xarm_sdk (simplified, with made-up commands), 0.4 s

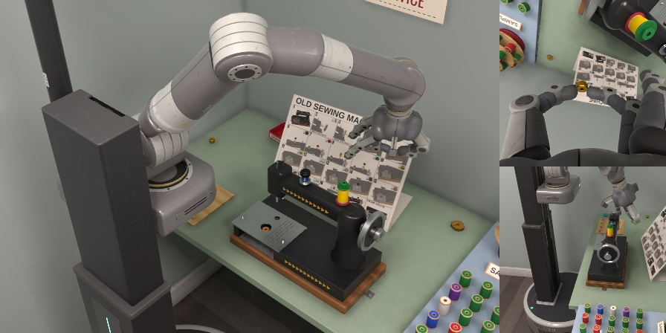R 506 -356 383, 34 16 -93, -42 91 0, 14, tips 0 -21 158, 30 105 171, 0 17 160, -30 106 170. Base. Camera -636 -941 1321, 57 54 -62, 67 -74 -2
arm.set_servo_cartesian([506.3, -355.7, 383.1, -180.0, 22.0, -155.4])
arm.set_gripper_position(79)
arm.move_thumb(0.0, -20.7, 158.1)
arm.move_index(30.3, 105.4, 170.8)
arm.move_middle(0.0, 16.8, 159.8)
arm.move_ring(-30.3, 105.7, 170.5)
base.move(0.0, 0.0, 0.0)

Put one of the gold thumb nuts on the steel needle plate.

arm.set_servo_cartesian([503.2, -355.9, 384.7, -179.8, 22.2, -155.4])
arm.set_gripper_position(0)
arm.move_thumb(0.0, -17.9, 156.9)
arm.move_index(30.3, 105.3, 170.8)
arm.move_middle(0.0, 13.0, 158.1)
arm.move_ring(-30.3, 106.6, 170.1)
base.move(-90.1, 0.1, -0.1)
